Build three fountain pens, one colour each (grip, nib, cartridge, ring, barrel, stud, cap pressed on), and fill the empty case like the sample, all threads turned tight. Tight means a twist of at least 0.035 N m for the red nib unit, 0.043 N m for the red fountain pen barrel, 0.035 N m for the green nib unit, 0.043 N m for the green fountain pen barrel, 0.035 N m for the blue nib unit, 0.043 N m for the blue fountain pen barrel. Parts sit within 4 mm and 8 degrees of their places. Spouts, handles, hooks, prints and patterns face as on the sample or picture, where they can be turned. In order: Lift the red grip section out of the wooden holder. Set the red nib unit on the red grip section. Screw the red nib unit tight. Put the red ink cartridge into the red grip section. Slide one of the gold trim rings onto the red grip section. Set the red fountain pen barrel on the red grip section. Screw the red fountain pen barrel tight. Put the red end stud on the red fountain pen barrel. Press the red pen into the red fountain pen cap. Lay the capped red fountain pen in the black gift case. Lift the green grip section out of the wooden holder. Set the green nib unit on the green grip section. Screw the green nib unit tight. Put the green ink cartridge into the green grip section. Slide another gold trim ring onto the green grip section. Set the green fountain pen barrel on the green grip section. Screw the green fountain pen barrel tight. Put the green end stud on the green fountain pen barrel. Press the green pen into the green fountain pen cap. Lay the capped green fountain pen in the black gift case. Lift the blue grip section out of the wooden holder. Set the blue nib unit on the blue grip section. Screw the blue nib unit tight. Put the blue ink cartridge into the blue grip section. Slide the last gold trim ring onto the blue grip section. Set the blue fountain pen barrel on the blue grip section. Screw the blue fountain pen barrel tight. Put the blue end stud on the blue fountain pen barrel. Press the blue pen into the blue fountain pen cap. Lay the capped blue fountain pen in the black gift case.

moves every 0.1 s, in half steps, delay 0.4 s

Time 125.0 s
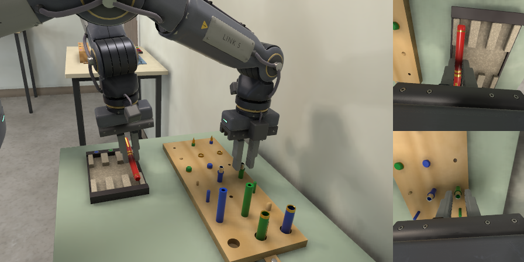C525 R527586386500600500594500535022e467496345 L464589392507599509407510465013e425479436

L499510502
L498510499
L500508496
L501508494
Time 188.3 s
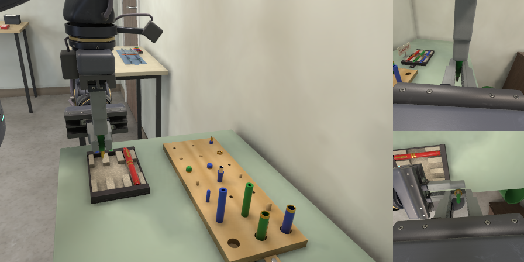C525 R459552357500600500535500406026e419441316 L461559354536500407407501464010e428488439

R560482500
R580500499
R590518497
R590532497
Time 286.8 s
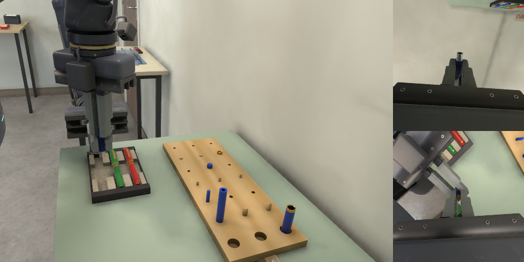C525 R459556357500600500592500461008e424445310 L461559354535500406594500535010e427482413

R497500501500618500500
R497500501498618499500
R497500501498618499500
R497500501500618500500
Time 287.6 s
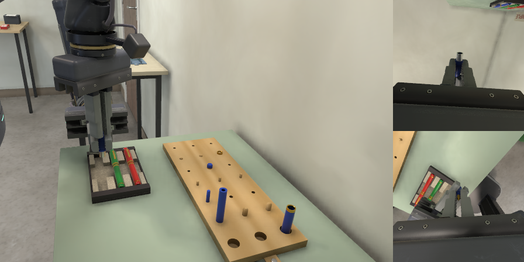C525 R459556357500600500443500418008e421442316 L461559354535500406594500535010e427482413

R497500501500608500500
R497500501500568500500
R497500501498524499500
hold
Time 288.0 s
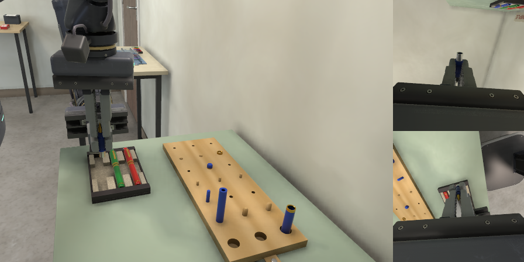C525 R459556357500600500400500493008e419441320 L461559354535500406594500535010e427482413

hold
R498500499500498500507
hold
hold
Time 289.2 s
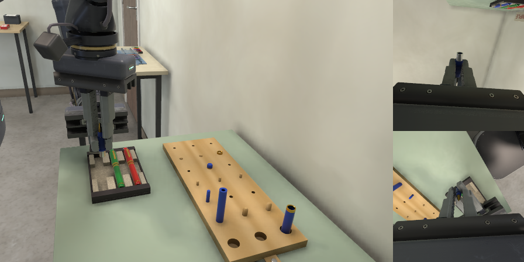C525 R459556357500600500400500508015e419440322 L461559354535500406594500535010e427482413

R497500501500382500500
R497500501500380500500
R497498501500382500500
R497498501500384500500
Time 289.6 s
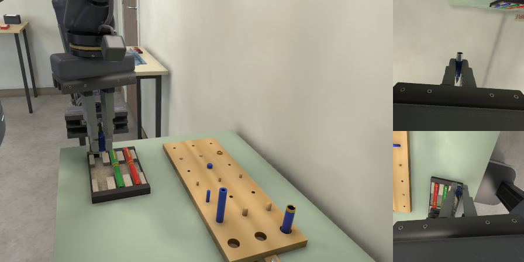C525 R459556357500600500430500429015e421442317 L461559354535500406594500535010e427482413

R497498501500382500500
R497498501500382500500
R497498501500384500500
R498500499501382498500
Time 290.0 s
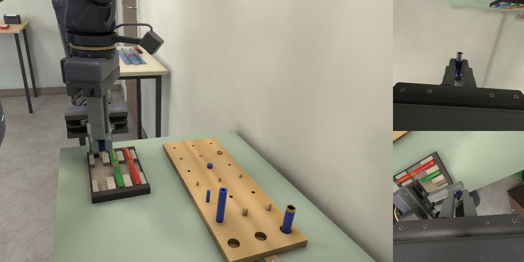C525 R460556357500600500512500401015e422443314 L461559354535500406594500535010e427482413

R498500499501382498500
R497498501498382499500
R497498501498382499500
R499498502500384500500e513512482
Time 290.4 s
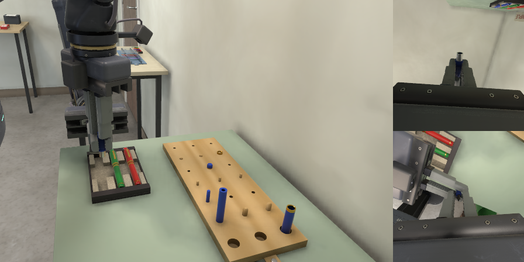C525 R459556357500600500585500447015e424444311 L461559354535500406594500535010e427482413

R497498501500384500500
R497500501500384500500
R497500501500382500500
R497498501500382500500
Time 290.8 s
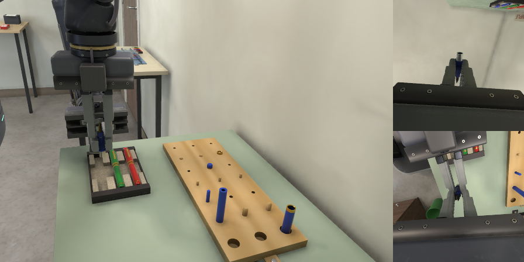C525 R459556357500600500594500533015e426446308 L461559354535500406594500535010e427482413

R497498501500382500500
R497498501500384500500
R497498501500382500500
R497498501500390500500
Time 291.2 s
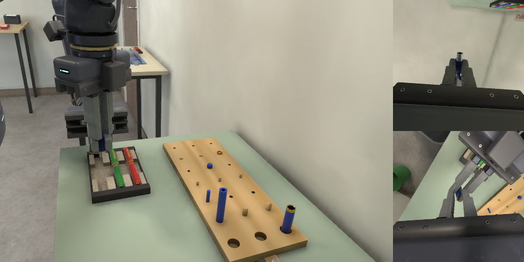C525 R460556357500600500534500594015e428448304 L461559354535500406594500535010e427482413

R497500501500434500500
R497500501500476500500
R497498501500496500500
hold
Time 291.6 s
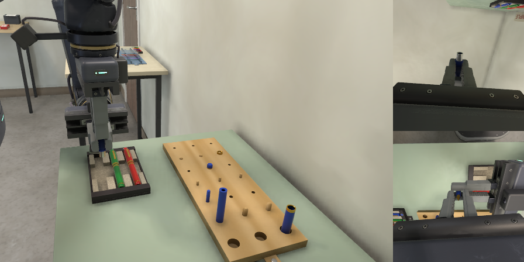C525 R459556357500600500449500586015e430451301 L461559354535500406594500535010e427482413

hold
R497498501501500498494
hold
R497500501500500500500
R499500502500500500497
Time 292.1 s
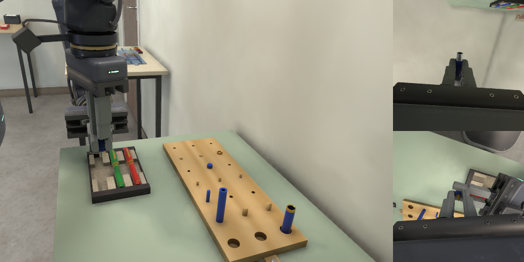C525 R459556357500600500433500574015e431452300 L461559354535500406594500535010e427482413

hold
R497498501500500500497
R497498501500508500500
R497498501500550500500e501500503
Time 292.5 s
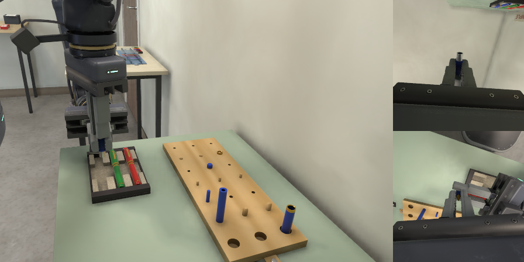C525 R459556357500600500433500574009e431452300 L461559354535500406594500535010e427482413

R497500501500594500500
R497500501500612500500
R497498501500618500500
R497498501500618500500
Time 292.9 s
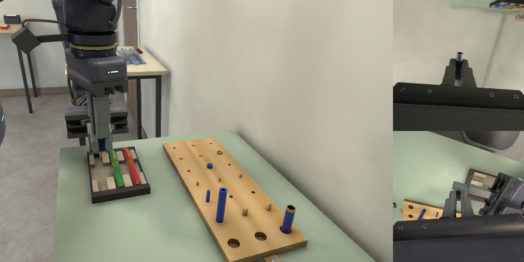C525 R459556357500600500434500575008e431452300 L461559354535500406594500535010e427482413

R497500501500616500500
R497500501498616499500
R497500501498616499500
R499498502500618500500
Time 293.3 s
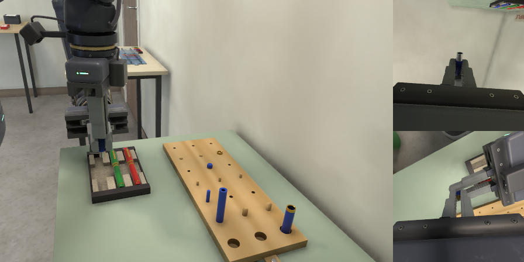C525 R459556357500600500508500600008e429449303 L461559354535500406594500535010e427482413

R498498499500616500500
R498500499500616500500
R497500501500618500500
R497500501498618499500
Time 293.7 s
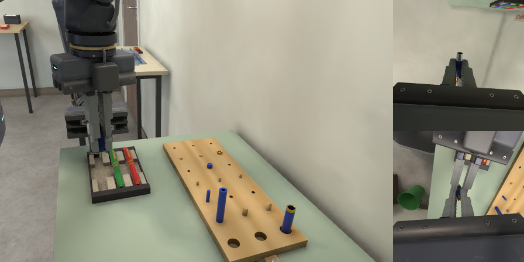C525 R459556357500600500582500557008e427447306 L461559354535500406594500535010e427482413

R497500501500618500500
R497500501500614500500
R498498499500618500500
R497498501500616500500
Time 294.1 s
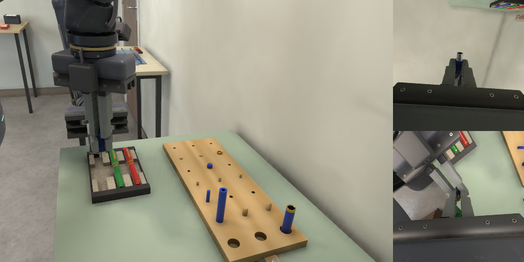C525 R459556357500600500596500472008e425445310 L461559353535500406594500535010e427482413

R497500501500618500500
R497500501500616500500e499498511
R497500501500616500500
R498500499500618500500
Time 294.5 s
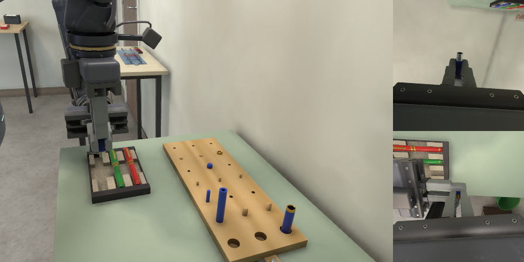C525 R459556357500600500538500408008e423443313 L461559354535500406594500535010e427482413

R497500501500616500500
R497500501500618500500
R497500501500616500500
R497500501500616500500
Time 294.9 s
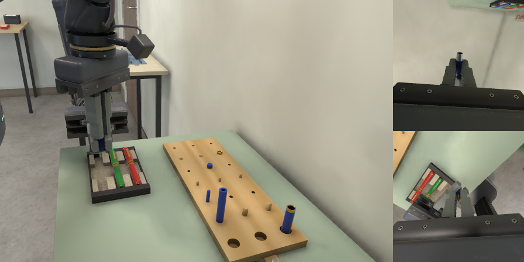C525 R459556357500600501451500413008e422442316 L461559354535500406594500535010e427482413

R499500502500612500500
R499500502500568500500
R498498499498524499500
hold
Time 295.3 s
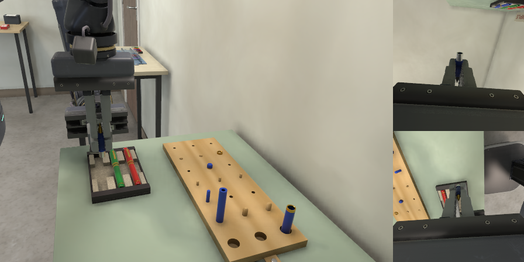C525 R459556357500600500402500481008e420441319 L461559354535500406594500535010e427482413

R497500501
R497500501500498500511
hold
R497500501500500500500
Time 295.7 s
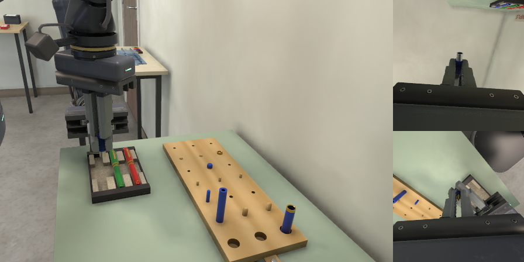C525 R460556357500600500406500534008e419440322 L461559354535500406594500535010e427482413

hold
hold
hold
R498496499
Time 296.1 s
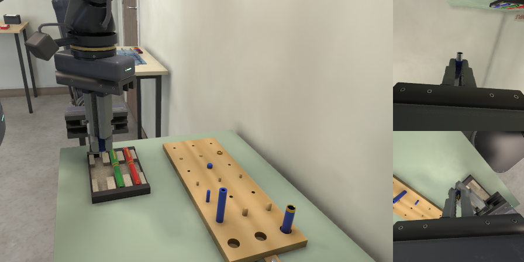C525 R459556357500600500406500534008e419440322 L461559354535500406594500535010e427482413

R498488499
R497478501
R497460501500494500500
R499448502500486500500
R512452503500464500500
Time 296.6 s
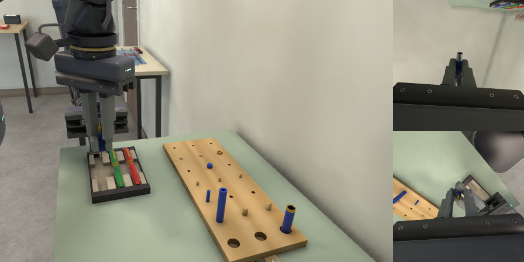C525 R459556357500600500406500534019e419440322 L461559354535500406594500535010e427482413

R529466505500440500500
R556480509500422500500 L499498502497500510500e499500497
R575496514500412500500 L499498502491500523500
R586520515500408500500 L497498501483500545500
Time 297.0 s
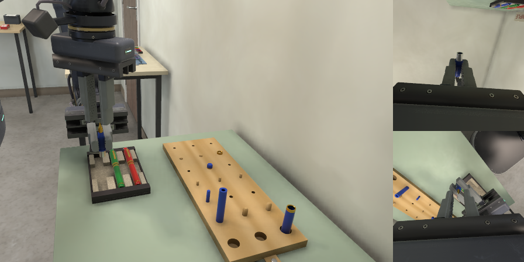C525 R460548357500600500404500529019e414439318 L461559354535500406594500535010e427482413

R586540515501406498500 L497500501475500566500
R580556514501404498500 L497498501468500580500e503504530
R570564511501408498500 L497498501465500587500
R567568512501408498500e580560509 L497498501464500594500
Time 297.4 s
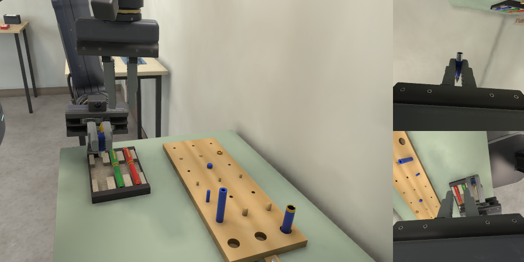C525 R471544359500600500403500475019e420441319 L461559354535500406593508535010e427482413

R569570513501406498500e580568505 L497498501463500595500
R566572511501408498500e575574505 L498498499463500595500
R557572510501412498500e566574505 L498498499463500595500
R539576506499426497500e556568504 L497498501462500597500
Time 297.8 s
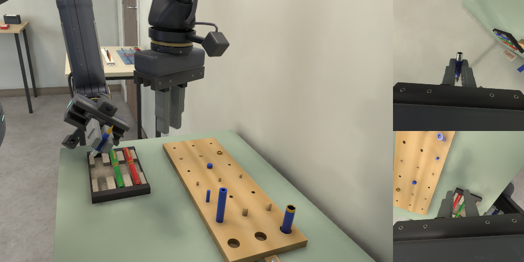C525 R489555361499600500443500418019e437450325 L461559354536500407571565527010e428483420

R521578503499444497500 L497498501461500596500
R505564503501468498500 L496498500461500595500e501510525
R499546502 L497498501463500595500
R497532501 L497498501462500597500
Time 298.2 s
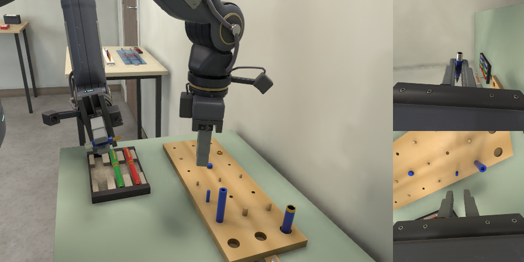C525 R504572364499600500509500400019e453466326 L461559354536501407507600503010e428484427

R497520501 L496498503464500594500
R497510501500500500500 L497500501465500587500e500510522
L497498501472500573500
L497498501480500550500
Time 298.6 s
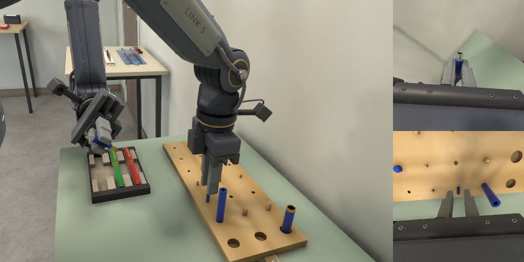C525 R507586364500600500535500406019e461476327 L461559353536500407438575477010e428486433

L497498501487500532500
L498500499493500514500
L498500499498500504500
L497498501
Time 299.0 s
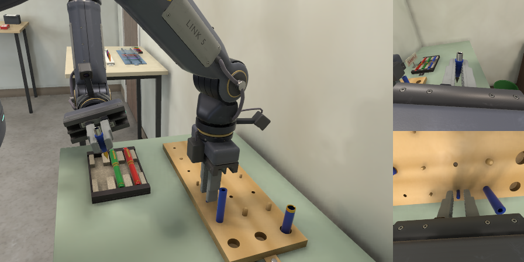C525 R507589364500600500535500406019e462478327 L461559354536500407408516465010e428488439

hold
hold
hold
R497498501500500500481
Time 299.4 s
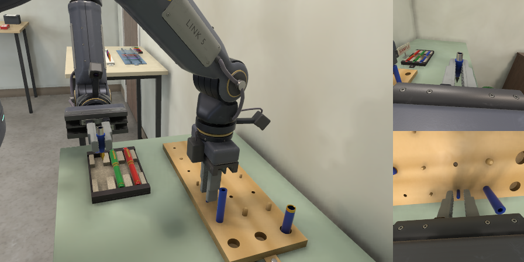C525 R507589364500600500535500406019e461478327 L461559354536500407407500464010e428488440

hold
hold
hold
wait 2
R498494499
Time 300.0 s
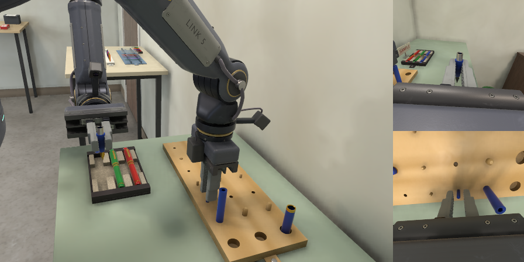C525 R507589364500600500535500406011e461478327 L461559354536500407407501464010e428488440

R498484499
R497466501
R497446501
R496428500
R489418499
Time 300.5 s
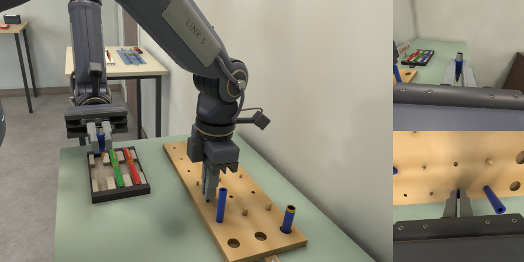C525 R507589364500600500535500406005e461478327 L461559354536500407407501464010e428488440

R472418498
R449420496
R432426494
R419430492
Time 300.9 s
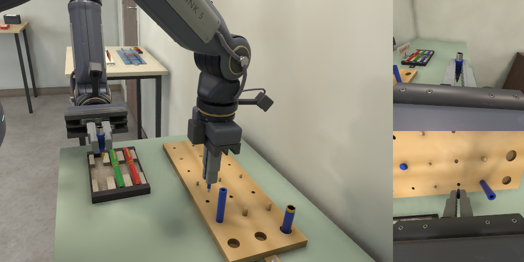C525 R507578364500600501535500406005e458471326 L461559354536500407407501464010e428488440

R417438493
R415438493
R415440493
R414442490
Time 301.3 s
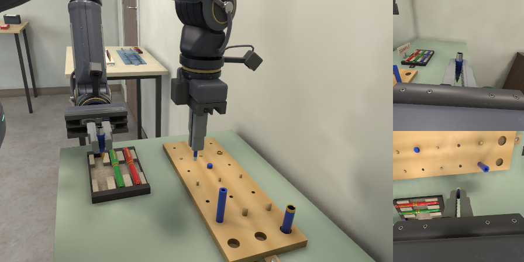C525 R497561363500600501535500406005e446458321 L461559354535500407407501465010e428488440

R417454487
R425470484
R439490484
R455506487
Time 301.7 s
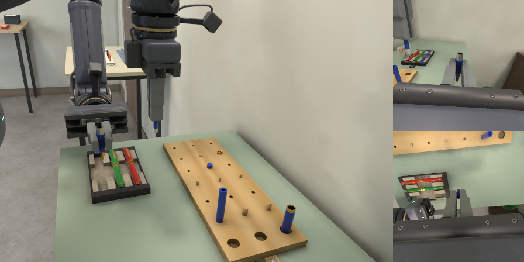C525 R479547362500600501535500406005e431447315 L461559354536500407407501464010e428488440

R469516490
R485520495
R495516497
hold
